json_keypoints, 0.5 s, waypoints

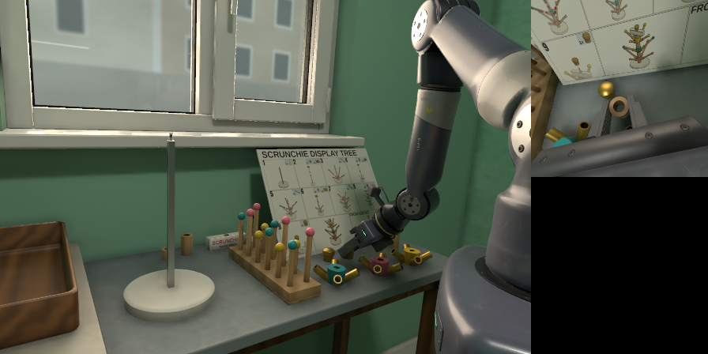R 388 -335 39, 66 -24 -71, -34 -94 0, 29. Camera 178 499 357, 47 -87 -17, -87 -48 5
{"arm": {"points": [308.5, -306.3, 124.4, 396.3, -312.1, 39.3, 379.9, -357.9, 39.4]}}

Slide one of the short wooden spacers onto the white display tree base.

{"arm": {"points": [377.8, -220.0, 279.0, 457.2, -212.7, 188.8, 456.5, -233.0, 188.8]}}
